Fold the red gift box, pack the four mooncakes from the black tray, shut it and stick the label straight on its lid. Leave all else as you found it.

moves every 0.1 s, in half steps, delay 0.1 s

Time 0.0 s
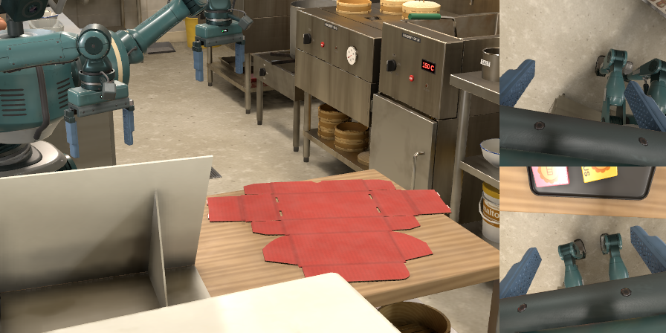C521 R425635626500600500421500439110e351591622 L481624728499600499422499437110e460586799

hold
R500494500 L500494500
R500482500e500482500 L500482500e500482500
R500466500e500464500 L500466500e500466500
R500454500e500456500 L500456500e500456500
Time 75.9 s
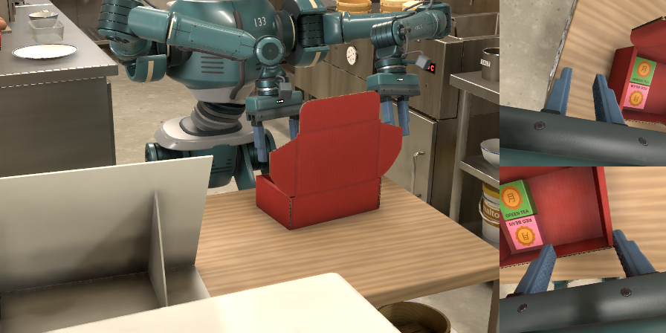C521 R511641631510598481413500451070e432573647 L578637656509590457413486452027e613592745

R379498456e387510515
R382500457
R381502455498498501500
R382506457498496501504
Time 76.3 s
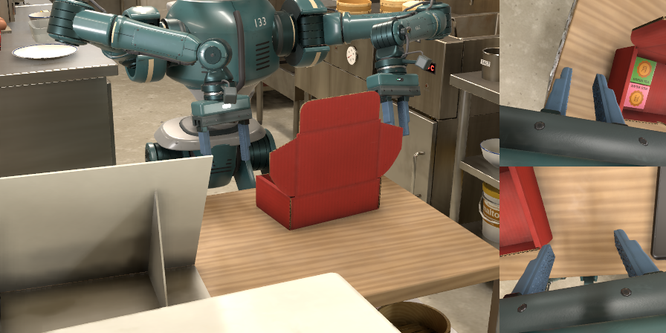C521 R488641623510598481413500450074e407575650 L578637656509590457413486452027e613592745

R383510459501496502500e410528539
R382518461501494502500e418532542
R382522461500492500500e424536545
R382524461500492500500e435538544
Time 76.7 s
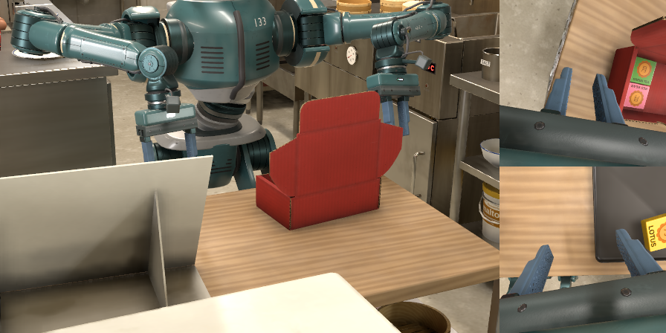C521 R458643613511598482415500447078e386583658 L578637656509590457413486452027e613592745

R383522461500492500500e444536544
R390522464500492500503e456528541
R434514480e476516523
R478504493e494508505
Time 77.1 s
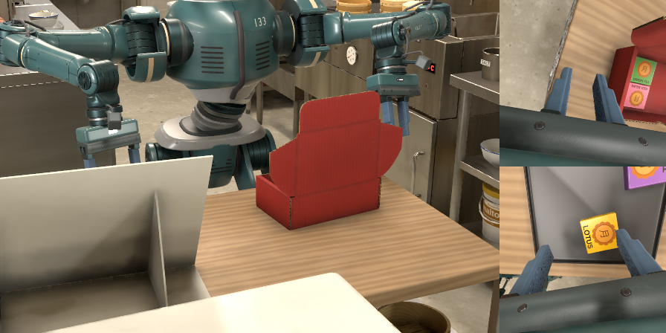C521 R432649605513598483419501442078e373590668 L578638656509590457413486452027e613592745

hold
hold
hold
hold
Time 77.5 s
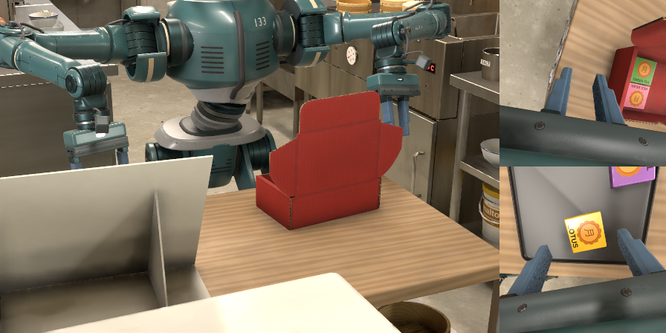C521 R429649604513598483419500441081e372591669 L578637656509590457413486452027e613592745

hold
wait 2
R503500501
hold
hold
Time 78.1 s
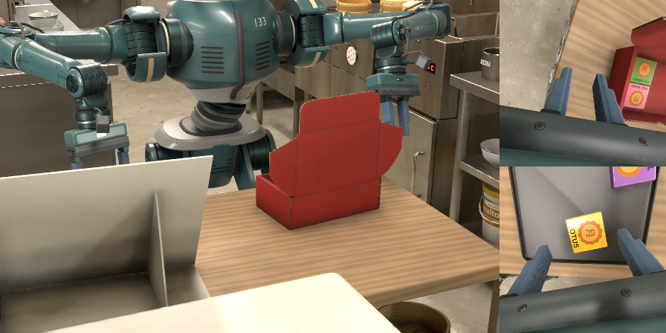C521 R430649604513598483419500441081e372591669 L578637656509590457413486452027e613592745

hold
R497532499500500500490
R495564498500500500488
R495560498
R497542499
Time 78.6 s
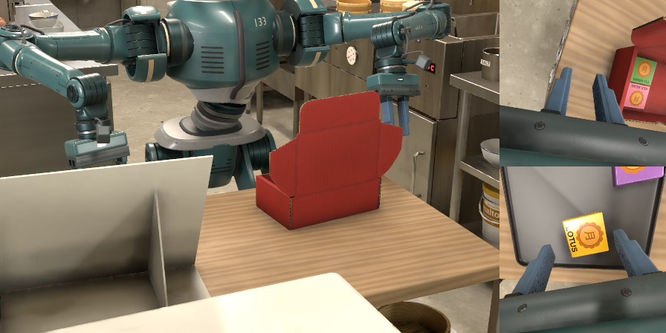C521 R429656604513598483419500441069e372593669 L578637656509590457413486452027e613592745

R500534500
R500528500
R500516500
R500504500
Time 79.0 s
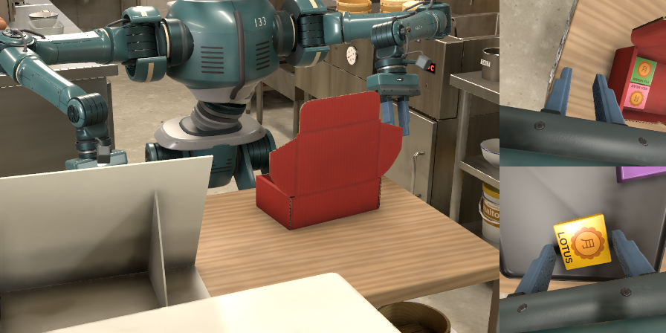C521 R429664604513598483419500441069e373595668 L578637656509590457413486452027e613592745

hold
R500500500500498500484
hold
hold
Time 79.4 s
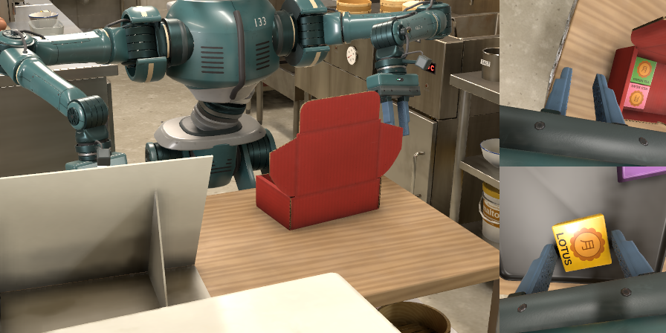C521 R429665604513598483419500441063e373595668 L578637656509590457413486452027e613592745

hold
hold
R500500500500500500496
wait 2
R503444501
R511394504e497472508
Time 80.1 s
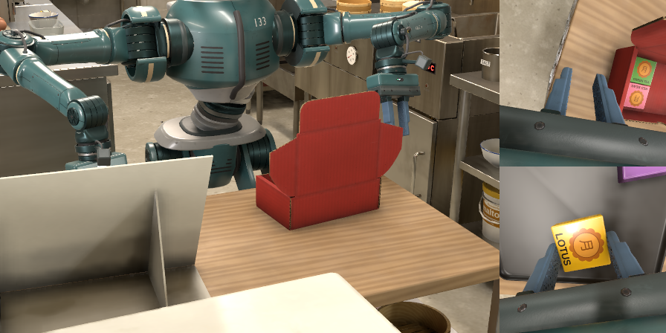C521 R429664604512598483420500441055e373595668 L578638656509590457413486452027e613592745

R540402509501504502500
R574436514501506502500
R606466518500506500500
R624484522500508500500
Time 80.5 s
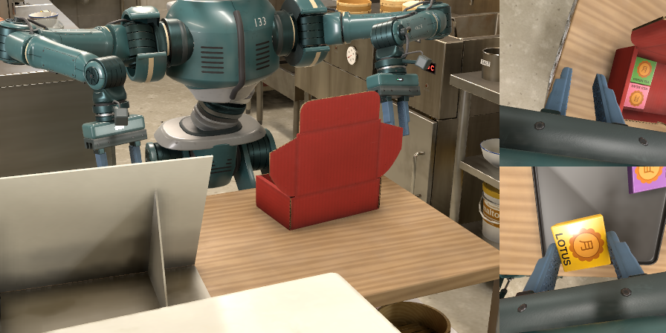C521 R441645606512598482418500443055e376588666 L578638656509590457413486452027e613592745

R632490525500508500500e585460446
R629492524500508500500e592460451
R628494522500508500500e596470456
R631496523499506498500e607478459
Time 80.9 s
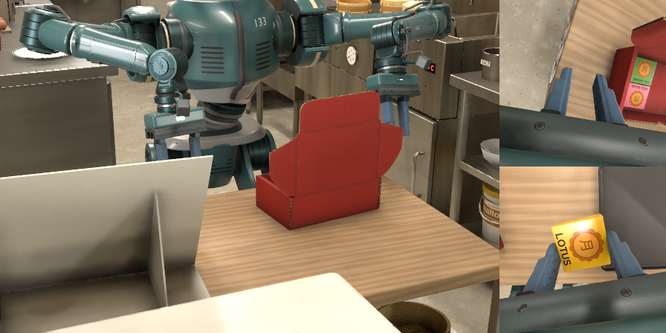C521 R470643611510598482414499449055e394580654 L578637656509590457413486452027e613592745

R631500523e610482469
R632502525499502498500e615488475
R632502525e619496482
R632502525499502498500e622502492
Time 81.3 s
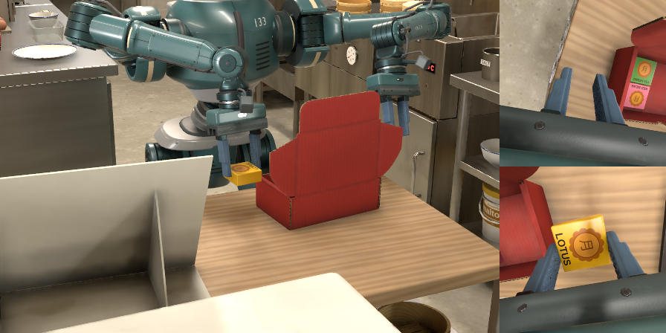C521 R499643616509598481413499451055e419576646 L578637656509590457413486452027e613592745

R631504523e623508503
R621502522501502497500e615510511
R572500513
R524500503
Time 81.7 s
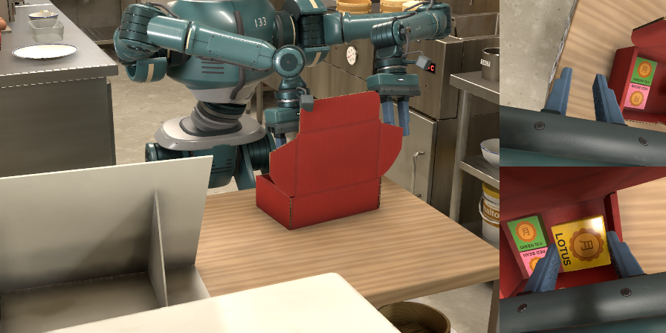C521 R526644622510598482412500453055e446577646 L578637656509590457413486452027e613592745

hold
R497498499500500500500
R499504498
R503536492
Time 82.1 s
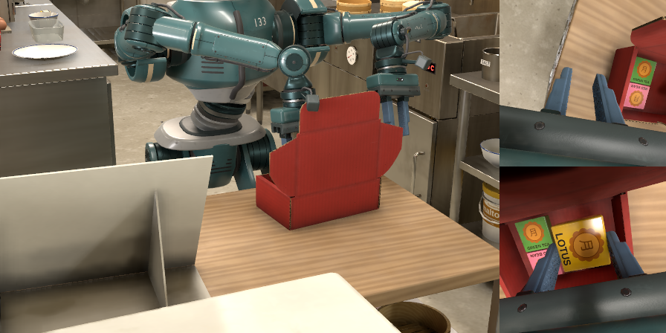C521 R527644622510598481412500453055e449578647 L578637656509590457413486452027e613592745

R504572487
R505584488
R504576494
R502554499
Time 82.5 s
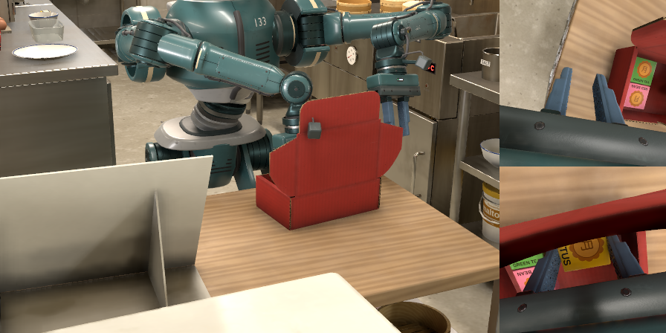C521 R528659619510598482412500453055e451585646 L578638656509590457413486452027e613592745

R500532500500500500510
R500514500
hold
hold
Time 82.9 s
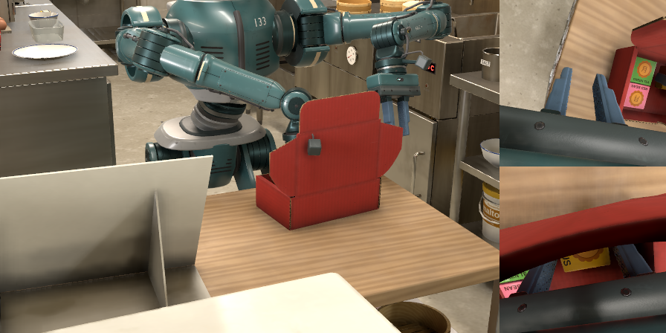C521 R528665619510598481412500453065e453589645 L578637656509590457413486452027e613592745

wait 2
R497446504
R496392505
R490378503
R477396498500504500503e470442511
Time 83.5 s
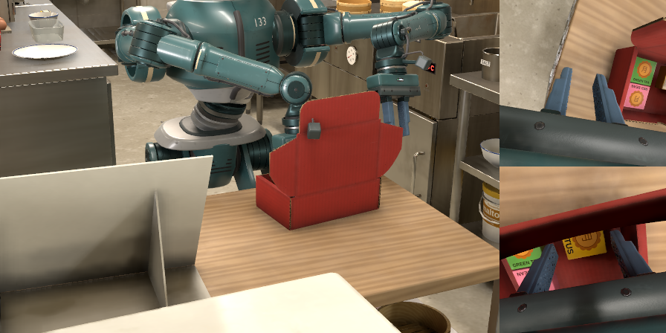C521 R528653620510598481412500453065e451583646 L578637656509590457413486452027e613592745

R443440480502512499500
R406480460503520496503
R388502452503522496500
R384506449503524496503
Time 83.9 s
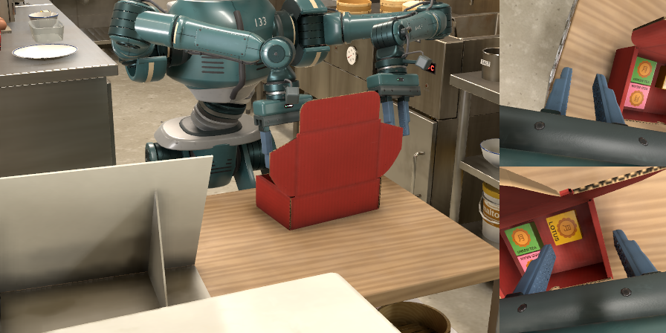C521 R515639616510598481408502460071e438575646 L578638656509590457413486452027e613592745

R388506452503524496500e406504505
R385506451503524496500e412504511
R385508451501530497500
R386512448502540499503
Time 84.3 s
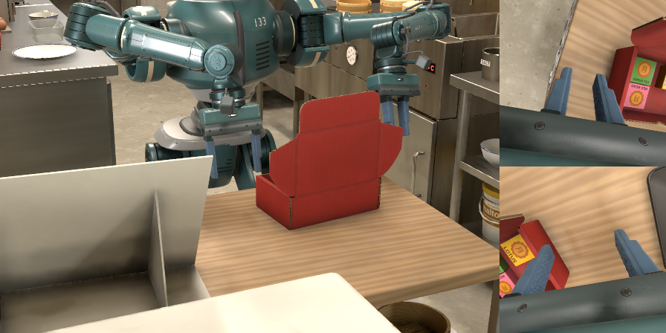C521 R489640605510598481403506478074e416577647 L578638656509590457413486452027e613592745

R389514449501552502500
R388516447502564504500
R391516448503568505500e475504508
R389518449503568505500e481502507
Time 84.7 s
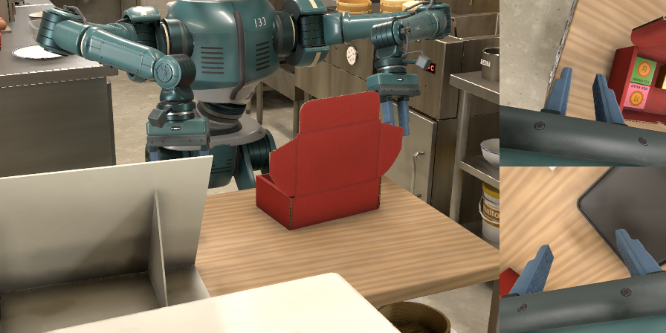C521 R464643593502598480402506517077e403580649 L578637656509590457413486452027e613592745

R389516449500568504500
R390516451500566504503
R391518450501566506500
R398516453501562506500
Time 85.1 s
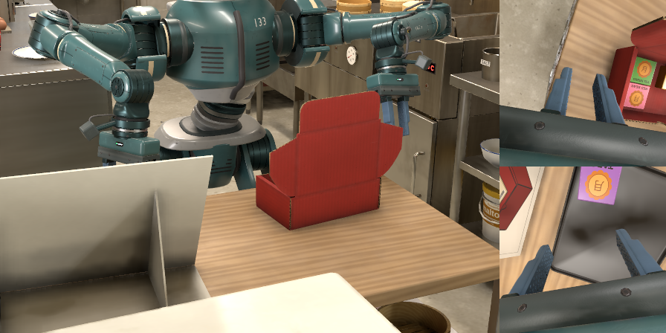C521 R439647582489598483423502564080e400582650 L578637656509590457413486452027e613592745

R439510473499538503500e502520495
R480502492e499514494
hold
hold
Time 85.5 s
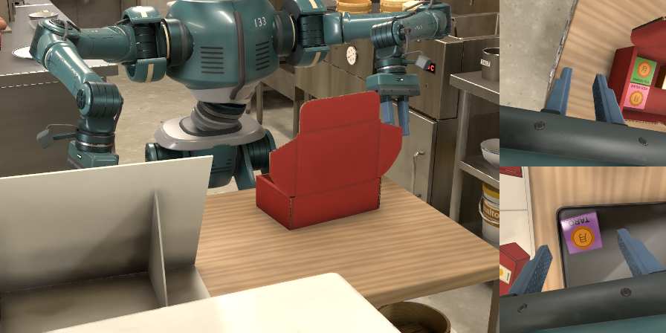C521 R424649576483598488446501584080e400586649 L578637656509590457413486452027e613592745

R501534497500500500490
R500564496500500500488
R499562498
R500544500
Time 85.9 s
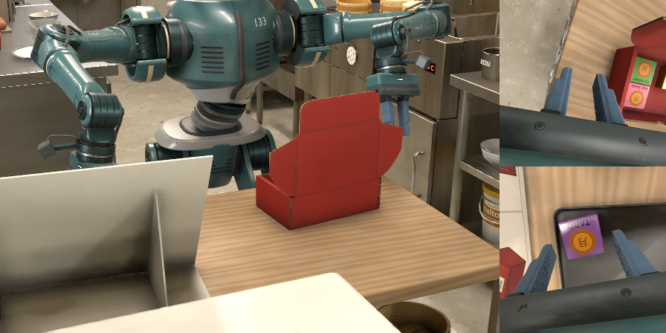C521 R424656576483598488446500584068e401589648 L578637656509590457413486452027e613592745

R500532500
R502528499
R502516499
hold
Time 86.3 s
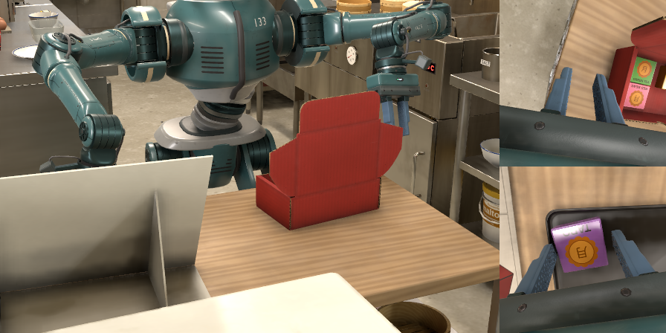C521 R424664575483598488446500584068e402593647 L578637656509590457413486452027e613592745

hold
R500500500500500500484
hold
hold
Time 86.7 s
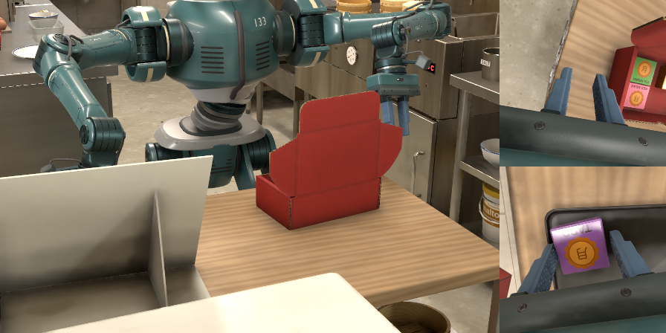C521 R424665575483598488446501584060e402593647 L578637656509590457413486452027e613592745

hold
hold
R500500500500500500496
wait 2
R501444502
R509396504500496500500
R535402520499478498500
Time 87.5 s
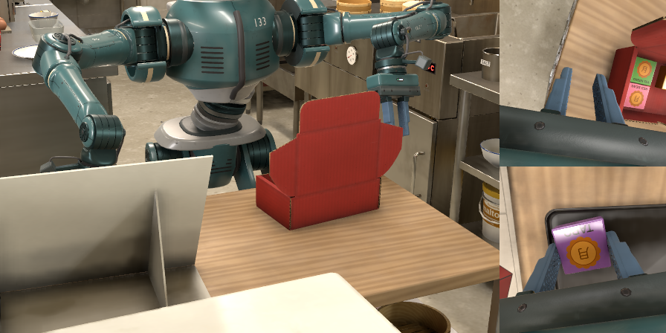C521 R424660575483598488446501584055e401591648 L578638656509590457413486452027e613592745

R561436536499458498500
R586468550499444498500e488472513
R604486559501434497500
R611492565500430496500
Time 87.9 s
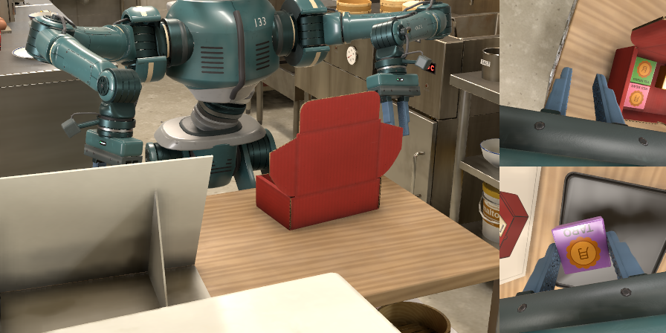C521 R437645583488598483424502565055e398583651 L578638656509590457413486452027e613592745

R614494565500430496500
R611494565500430496500
R612496566500430496500e529490490
R612496566500438496500e540490486
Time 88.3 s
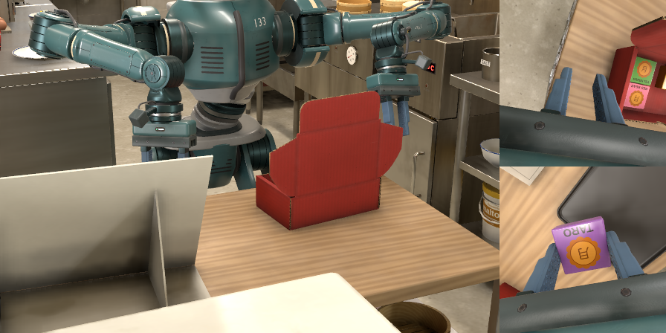C521 R462643597501598479401504516055e400582650 L578637656509590457413486452027e613592745

R612496566499450498500e554490484
R615502567499462503500e571488482
R615502567499470503500e586486483
R614502565499474503500
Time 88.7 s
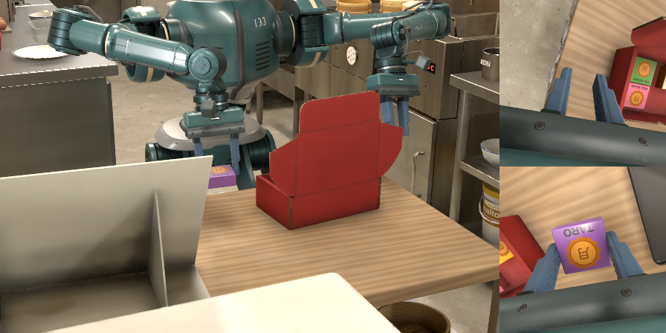C521 R488643612509598481403504477055e413579647 L578637656509590457413486452027e613592745

R614504565497476504500
R614504565497478504500
R605502561497478504500
R564500537498486501500
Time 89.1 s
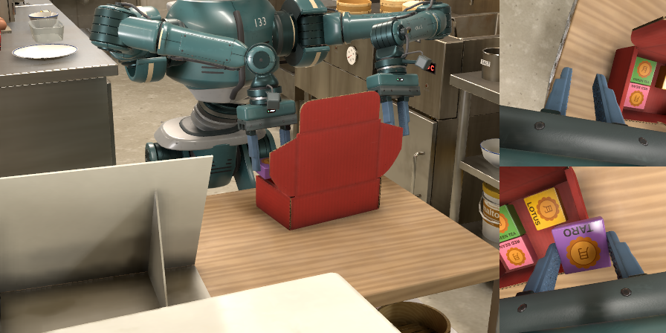C521 R513644626509598481409501459055e435577645 L578637656509590457413486452027e613592745

R519502511
R499500498
R497500499500500500500
R498506501
